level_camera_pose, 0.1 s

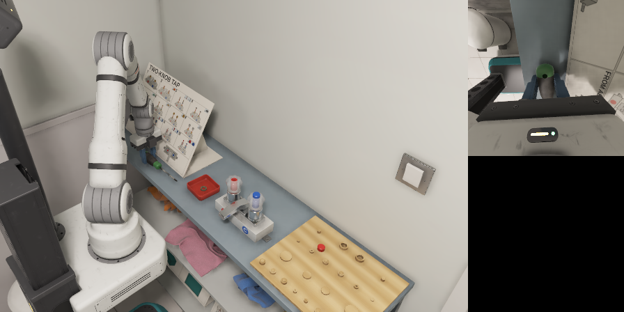R -307 1008 1259, 0 100 -1, 70 1 71, 32. Base. Camera 1873, 1 62 79, 100 -2 0
R423752565500600499570501571032 B500500500

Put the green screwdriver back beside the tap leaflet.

R423752565500600499570501571048
